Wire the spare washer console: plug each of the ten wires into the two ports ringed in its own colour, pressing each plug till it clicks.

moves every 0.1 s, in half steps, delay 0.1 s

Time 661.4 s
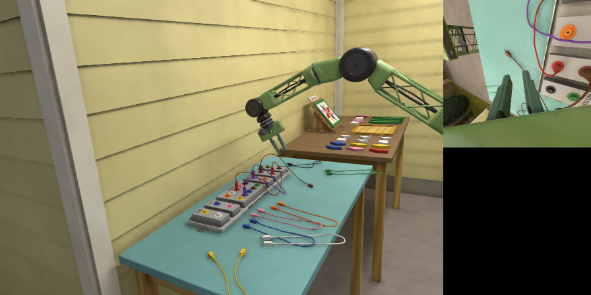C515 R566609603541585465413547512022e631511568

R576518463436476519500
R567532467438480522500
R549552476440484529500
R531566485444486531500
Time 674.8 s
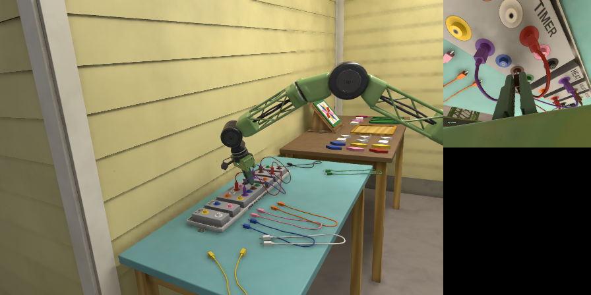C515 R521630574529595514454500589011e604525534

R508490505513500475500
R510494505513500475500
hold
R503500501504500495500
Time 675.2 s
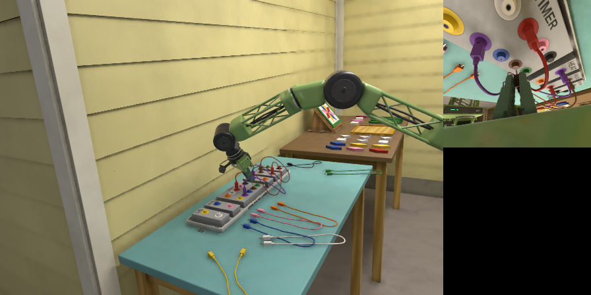C515 R522628575543588522454500589011e599532532

hold
hold
hold
hold
R502506499
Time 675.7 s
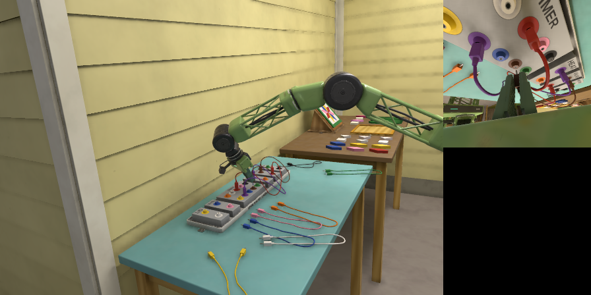C515 R522628575543587522454500589011e599532532

R502510499
R500512500
R500514500
R500518500
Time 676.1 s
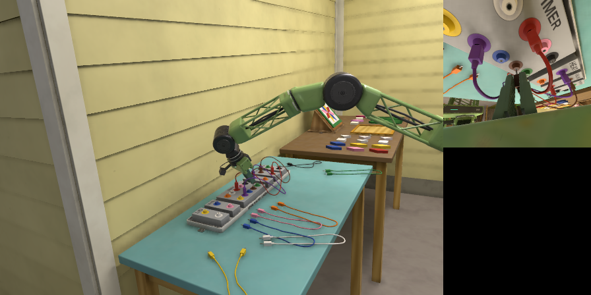C515 R522630575543587522454500589011e599533532

R500520500
R502524499
R502526499
R502528499
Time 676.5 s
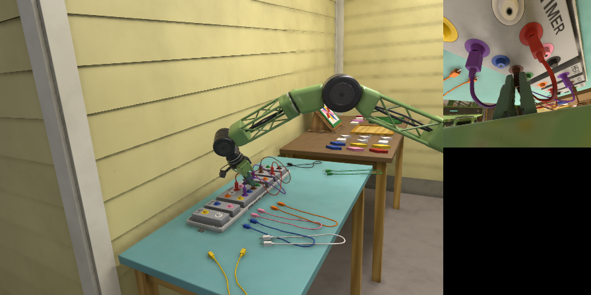C515 R522633575543587523454499589011e598534532

R502528499
R502530499
hold
hold
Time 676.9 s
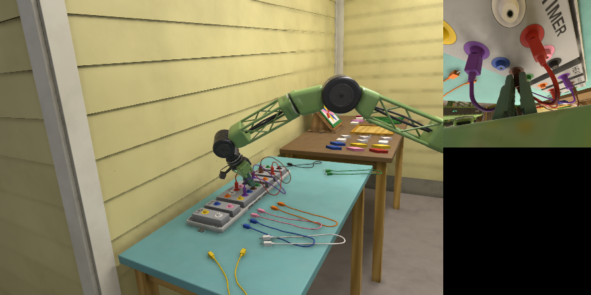C515 R522633575544587523454499589011e598535532

R502514499
R502500499
R502496499497500502500
hold
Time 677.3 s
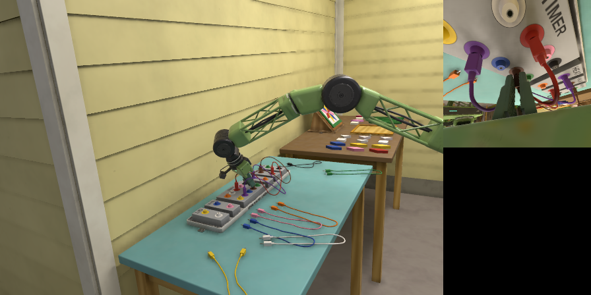C515 R522633575543588522454500589011e598534532

hold
R500500500500500500500
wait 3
R500500500500500500511
hold
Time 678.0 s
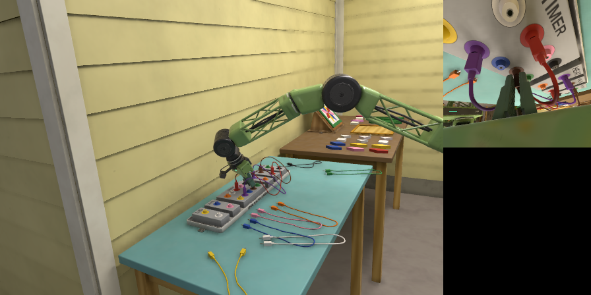C515 R522633575543588522454500589011e598534532

hold
hold
R496488498
R489460493500500504500
